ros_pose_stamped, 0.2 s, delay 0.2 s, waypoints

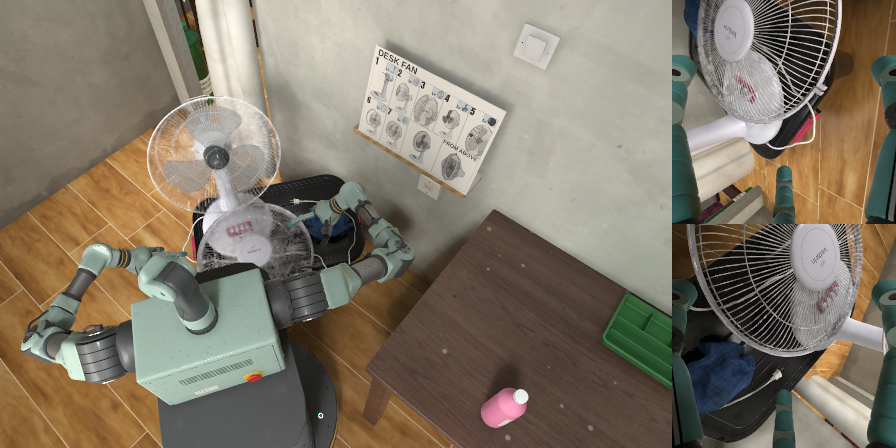R 478 -333 582, 17 61 -78, 83 34 45, 142, tips 0 -82 147, 71 41 146, -71 41 147. L 487 163 566, 8 -68 -73, -78 42 -47, 142, tips 0 82 146, 72 -41 147, -71 -41 147. Base. Camera -382 -155 1949, 52 -17 -84, -31 -95 0
right_pose: {position: {x: 0.4783, y: -0.3329, z: 0.5822}, orientation: {x: -0.475, y: -0.814, z: -0.324, w: 0.082}}
right_gripper: {position: 0.1421}
right_thumb: {thumb_x: 0.0000, thumb_y: -0.0821, thumb_z: 0.1466}
right_index: {index_x: 0.0712, index_y: 0.0411, index_z: 0.1463}
right_middle: {middle_x: -0.0710, middle_y: 0.0411, middle_z: 0.1466}
left_pose: {position: {x: 0.4870, y: 0.1628, z: 0.5661}, orientation: {x: 0.413, y: -0.834, z: 0.344, w: 0.125}}
left_gripper: {position: 0.1421}
left_thumb: {thumb_x: 0.0000, thumb_y: 0.0818, thumb_z: 0.1464}
left_index: {index_x: 0.0715, index_y: -0.0412, index_z: 0.1466}
left_middle: {middle_x: -0.0712, middle_y: -0.0408, middle_z: 0.1469}
base: {forward: 0.0000, left: 0.0000, turn_left: 0.000}

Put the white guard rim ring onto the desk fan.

right_pose: {position: {x: 0.4780, y: -0.3329, z: 0.5411}, orientation: {x: -0.478, y: -0.811, z: -0.326, w: 0.081}}
right_thumb: {thumb_x: 0.0000, thumb_y: -0.0821, thumb_z: 0.1465}
right_index: {index_x: 0.0716, index_y: 0.0410, index_z: 0.1461}
right_middle: {middle_x: -0.0702, middle_y: 0.0410, middle_z: 0.1464}
left_pose: {position: {x: 0.4864, y: 0.1625, z: 0.5252}, orientation: {x: 0.408, y: -0.837, z: 0.342, w: 0.127}}
left_thumb: {thumb_x: 0.0000, thumb_y: 0.0819, thumb_z: 0.1464}
left_index: {index_x: 0.0716, index_y: -0.0412, index_z: 0.1465}
left_middle: {middle_x: -0.0721, middle_y: -0.0410, middle_z: 0.1464}
